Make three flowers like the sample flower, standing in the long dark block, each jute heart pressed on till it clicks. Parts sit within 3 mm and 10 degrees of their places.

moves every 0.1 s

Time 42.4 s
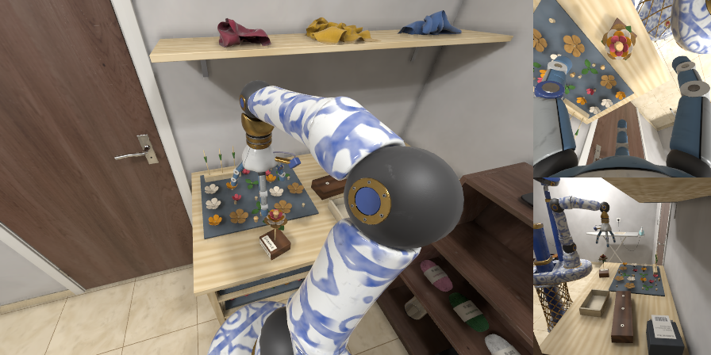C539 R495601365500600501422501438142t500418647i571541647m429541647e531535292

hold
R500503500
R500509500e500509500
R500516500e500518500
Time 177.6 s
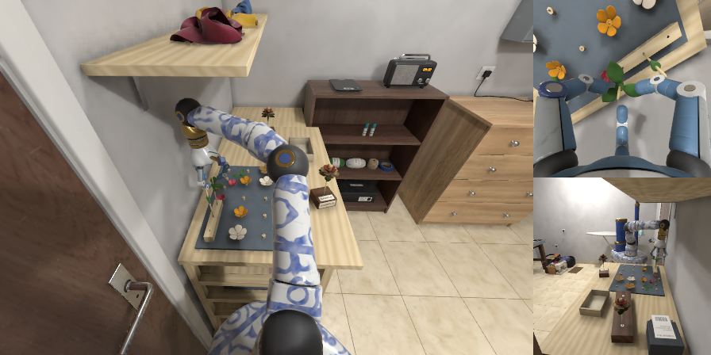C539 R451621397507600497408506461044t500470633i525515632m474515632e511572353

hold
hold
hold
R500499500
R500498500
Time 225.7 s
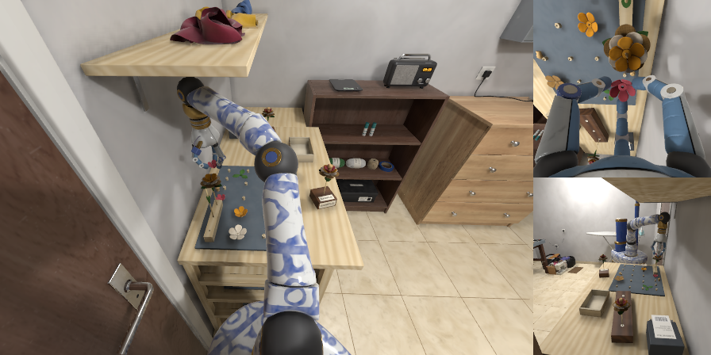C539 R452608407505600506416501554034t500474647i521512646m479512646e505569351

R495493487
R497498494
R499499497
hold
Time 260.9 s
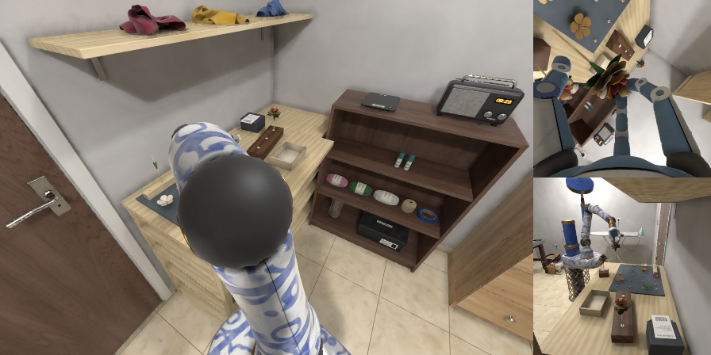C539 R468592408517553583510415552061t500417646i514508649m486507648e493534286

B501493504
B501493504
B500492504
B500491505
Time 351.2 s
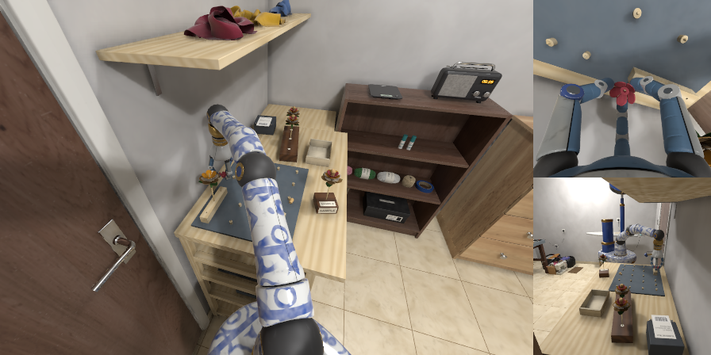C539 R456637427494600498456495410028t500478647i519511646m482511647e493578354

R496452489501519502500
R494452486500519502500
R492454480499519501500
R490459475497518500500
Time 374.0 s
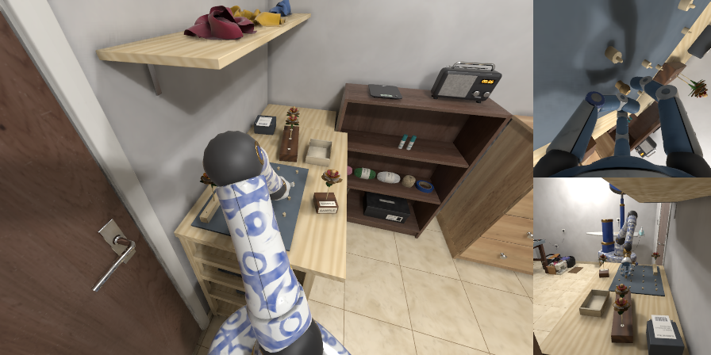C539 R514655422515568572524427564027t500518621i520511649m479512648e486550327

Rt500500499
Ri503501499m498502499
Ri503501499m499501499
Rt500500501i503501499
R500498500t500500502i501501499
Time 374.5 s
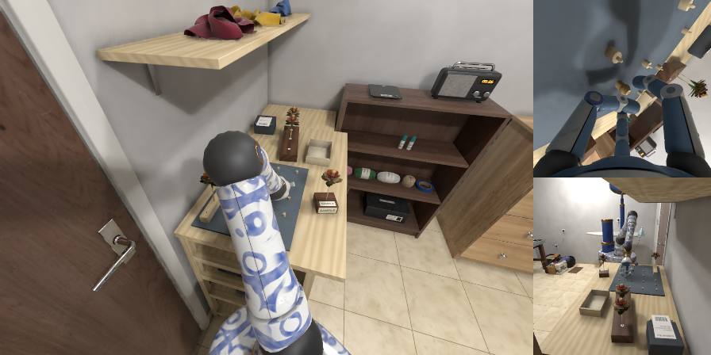C539 R514655422515568572524427564032t500518620i523513647m477513647e486550327

R500496500t500500502
R500491500498499501500
R500487500495499501500t500500499
R500483500491498501500t500500499
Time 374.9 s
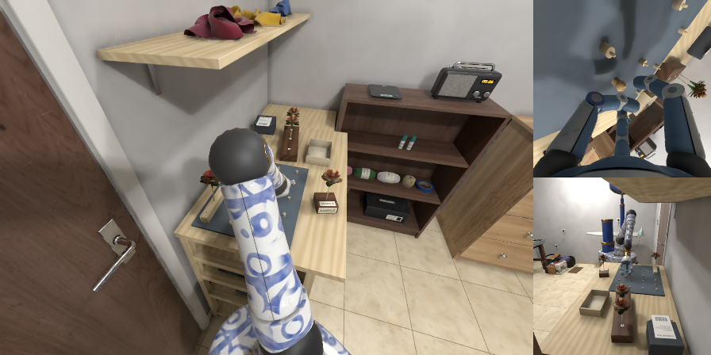C539 R514651422514570570524429566032t500518622i523513647m477513647e490547324

R500482501488497501500t500500499
R502485501t500500499
R501493500497499500500t500499500
hold
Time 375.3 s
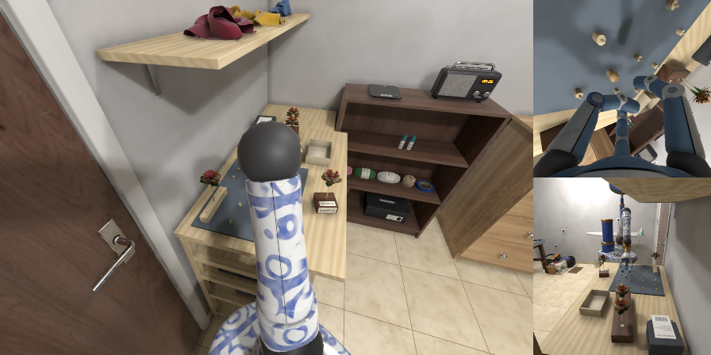C539 R514646422511578562522437574032t500518621i523514647m477513647e501543322

Rt500499500
Rt500491510i492495500m507496500
R500500501495499501500t500460526i497498500m502499500
R501500503489498501500t500461523i499500500m500500499
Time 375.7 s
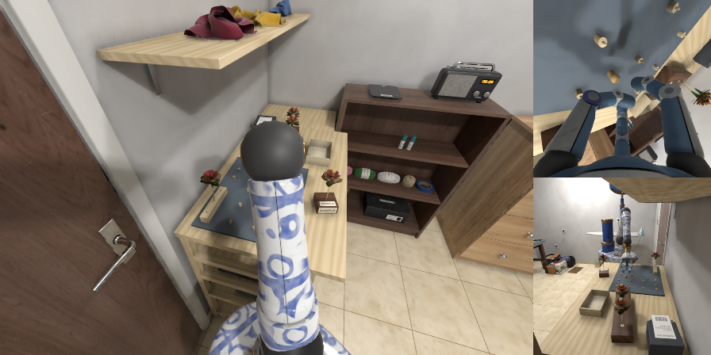C539 R514646422511580560522440577017t500505634i519511647m481511647e504543322

R503499504485497501500t500473513m498501500
R501499504482496501500t500489503i502501500
R501499505481495502500
R501499505481495503500
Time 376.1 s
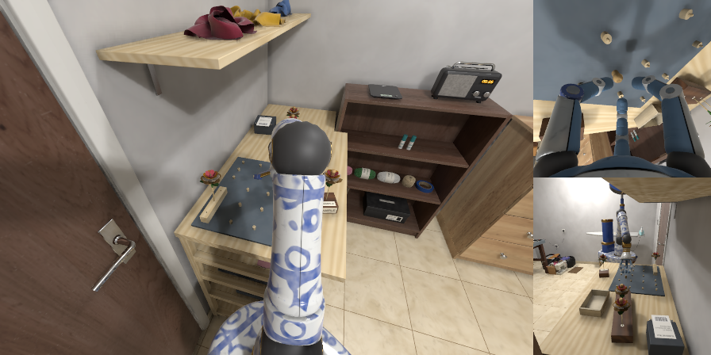C539 R515646423506592539519461590033t500476647i521512647m479512647e514547328

R501499504481496502500
R501500504481496502500
R501500505481496502500
R501500505482497501500
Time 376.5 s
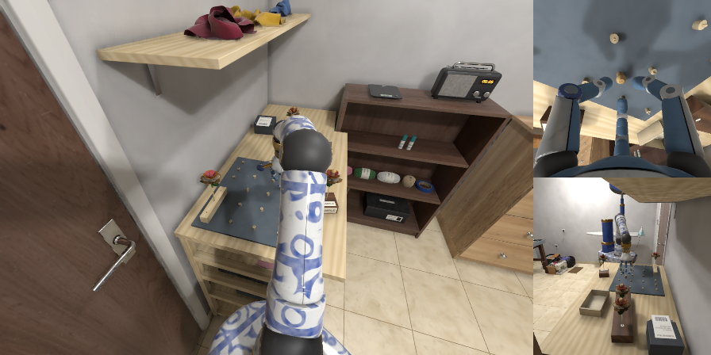C539 R515646424501599512513488598034t500475647i522512647m479512647e517556340

R500500503488498501500
R500501501494499501500
hold
R500500500
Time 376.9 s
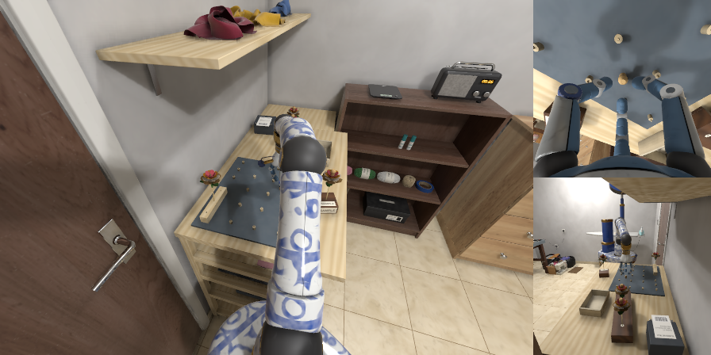C539 R515646425499600500512500599034t500475647i522512647m479512647e518563346

hold
hold
R500504500
R499508501
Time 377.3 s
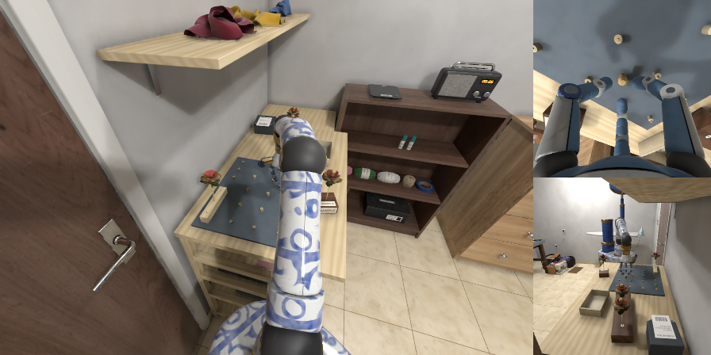C539 R515647425500600500512500599034t500475647i522512647m479512647e518563346

R499511501
R500513501
R500512501
R500510500
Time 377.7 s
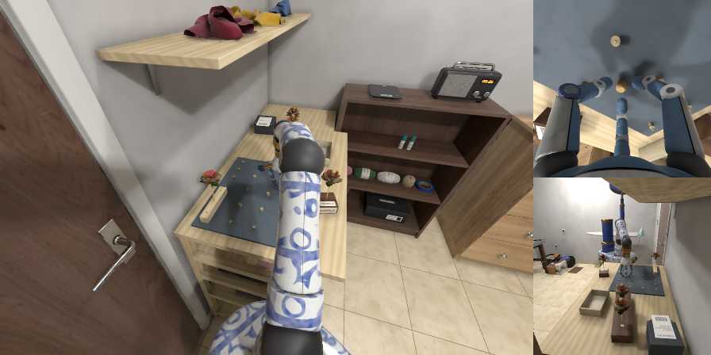C539 R515652425500600500512500599034t500475647i522512647m479512647e518564347

R500507499
R500504500
hold
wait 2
R501499500t500505500i495497500m505497500
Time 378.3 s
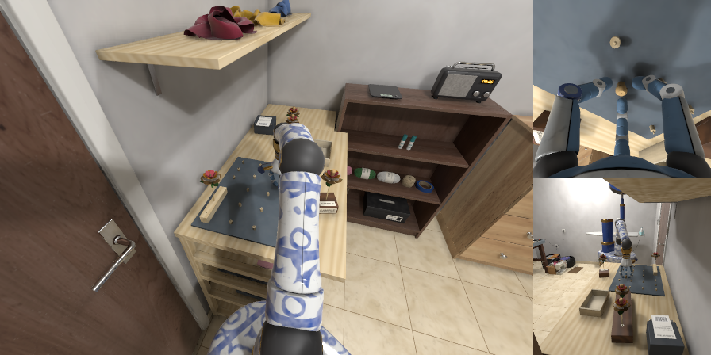C539 R515654425500600500512500599034t500475647i522512647m479512647e518565347

hold
R501499499t500505500i495497500m505497500
Rt500505500i495497500m505497500
Rt500505500i495497500m505497500
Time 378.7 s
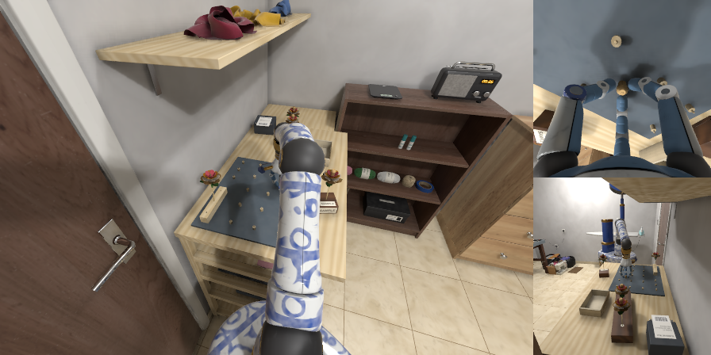C539 R515654425500600500512500599021t500481647i516509647m484509647e518565347

Rt500505500i495497500m505497500
Rt500505500i494497500m505497500
Rt500502499i497498498m503498498
Rt500505497i493496495m507496495
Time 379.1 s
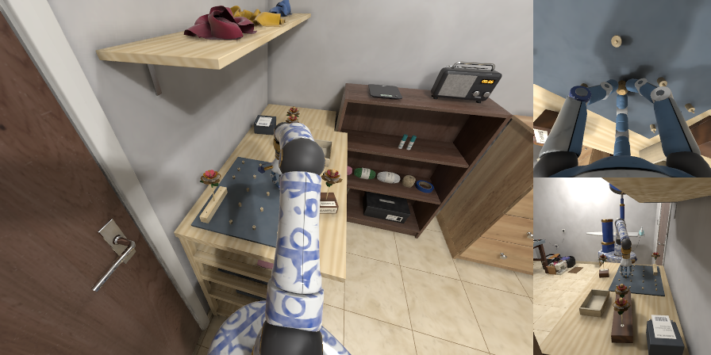C539 R515654425500600500512500599014t500485648i513507648m487507648e518565347

Ri492496495m508495495
Rm507496496
hold
hold
R500498500
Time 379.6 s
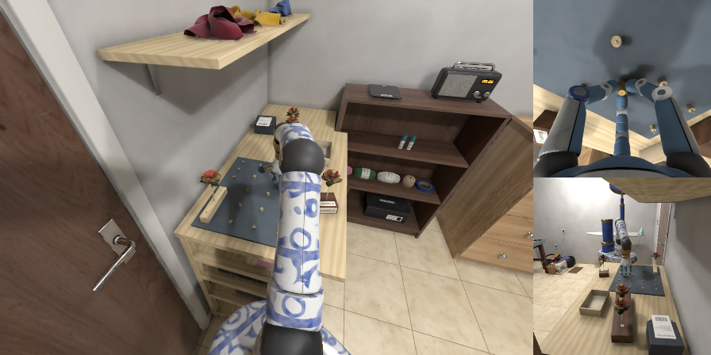C539 R515654425500600500512500599013t500485646i513507647m488507646e518565347

R500497500
R500494500
R499492500
R498490499
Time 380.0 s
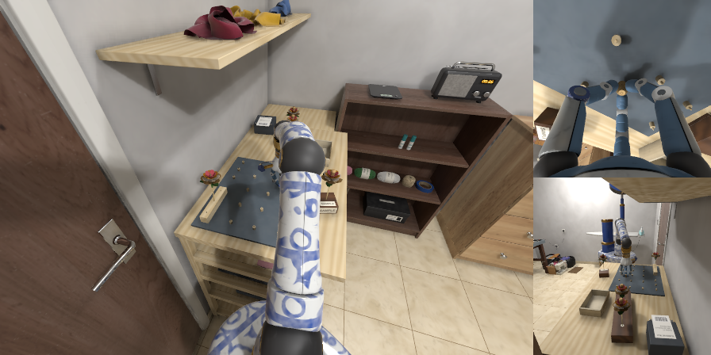C539 R515652425500600500512500599013t500485646i513507647m488507646e518564347

R495486498500499500500
R484477495500497500500
R473468491500495500500
R465466488500494499500e489484487
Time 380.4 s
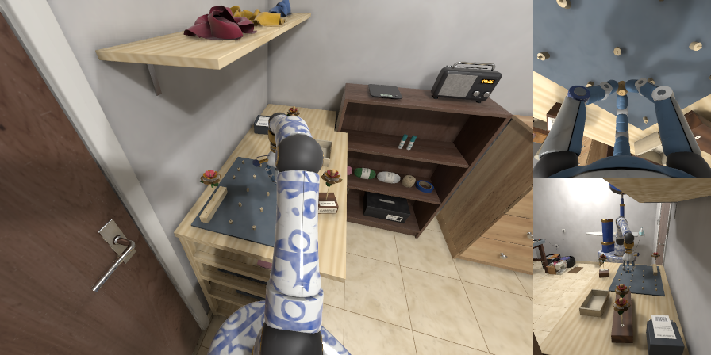C539 R510645424500600500509500600013t500485646i513507647m488507646e515560343

R462467487499494500500
R461468487499493500500
R459469487500493500500
R459471487500493500500
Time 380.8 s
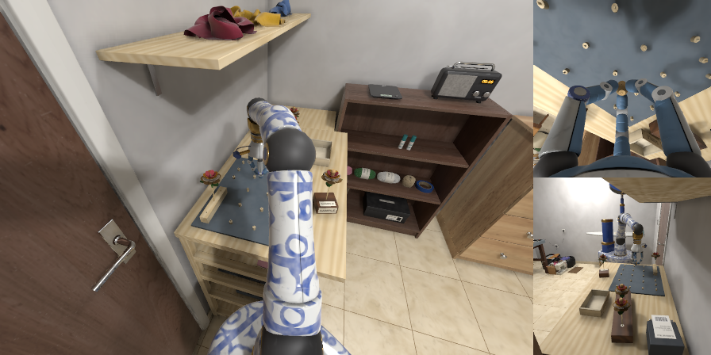C539 R492629418500600501497499600013t500485646i513507647m488507646e509554338

R459473486499493500500
R458474486499493500500
R457474486500493501500
R456475486500493501500
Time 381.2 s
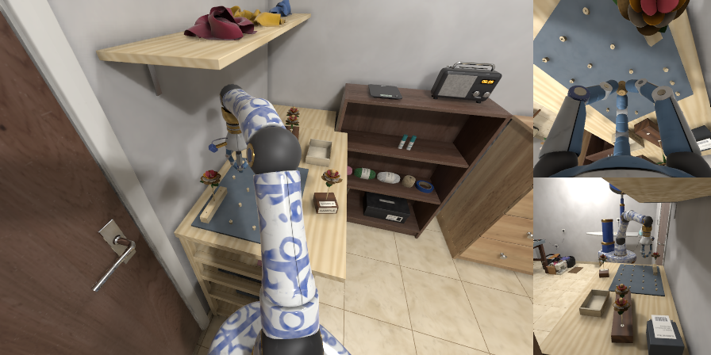C539 R473617412500600500487500599013t500485646i513507647m488507646e502552335

R457477486500493500500
R459482487500494500500
R464488488500495500500
R475495492
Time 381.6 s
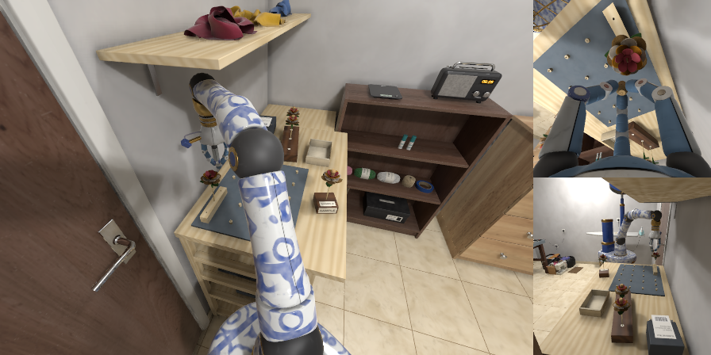C539 R456609406500600501478500598013t500485646i513507647m488507646e494552334

R486500496
R495503498
R498503499500499501500
hold
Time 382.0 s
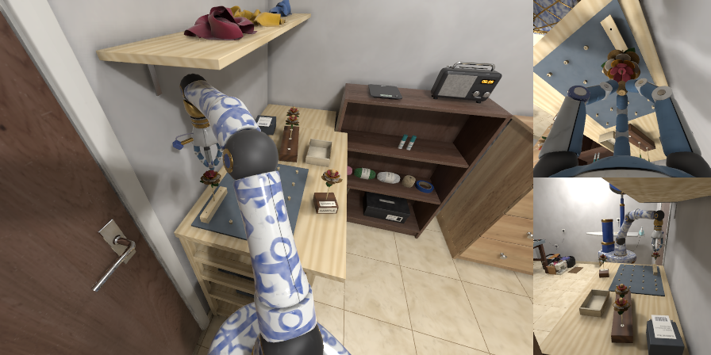C539 R452610405500600500477500597013t500485646i513507647m488507646e493553333

hold
hold
R499500499
R497501497t500506497m506496497
R497502496
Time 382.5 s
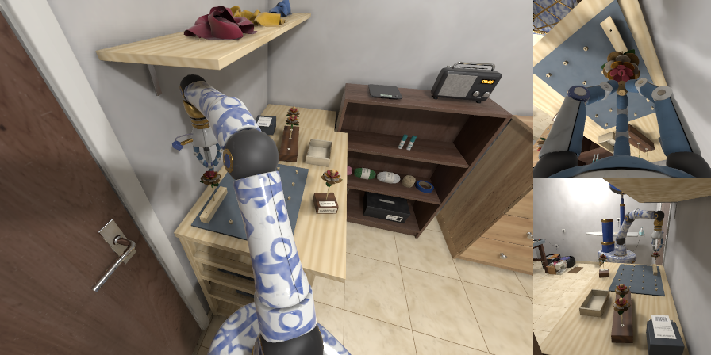C539 R451610404500600500476500597013t500485646i513507647m488507646e493552333

R498503497
R498503498
R498503498
R499503498
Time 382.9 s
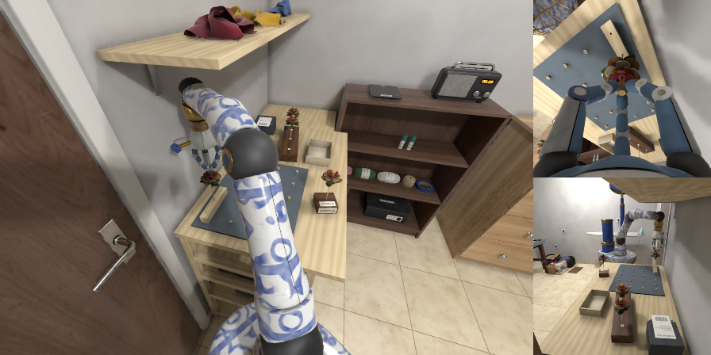C539 R450612403500600500476500597013t500485646i513507647m488507646e493552332

R499503499
R500504500
R500504500
R500504500
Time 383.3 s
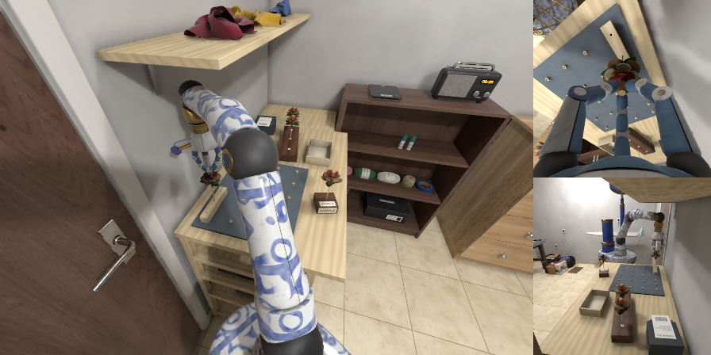C539 R450613403500600500476500597013t500485646i513507647m488507646e493552332

R500504500
R500503500
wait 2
Rt500504498i494497497m505496497
Rt500501499i498499499m502499499
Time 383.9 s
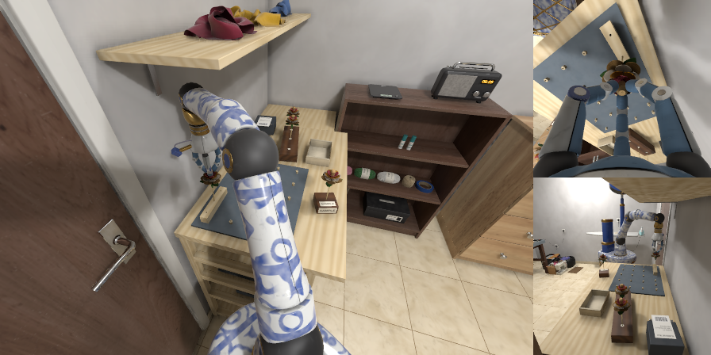C539 R450615403500600500476500597013t500485646i513507647m488507647e493552332

Rt500499500i501500500m499500500
Rt500499500i501501500m499501500
Rt500498500i502501500m498501500
Rt500498500i502501500m498501500
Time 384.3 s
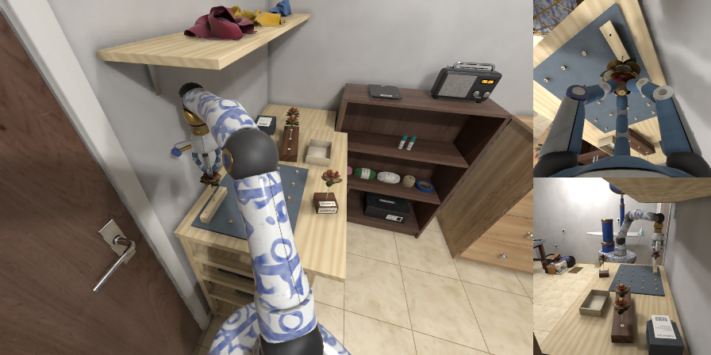C539 R450615403500600500476500597017t500483646i514508647m486508647e493552332

Rt500497500i503502500m497502500
hold
hold
hold
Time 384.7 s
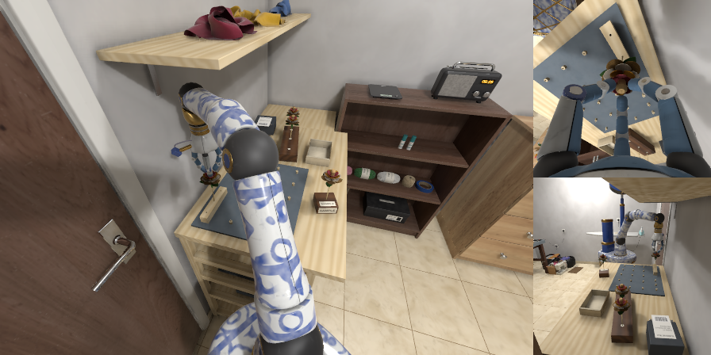C539 R450614403500600500476500597023t500481646i517509647m483510647e493552332

hold
R500499500
R500498500
R500498500
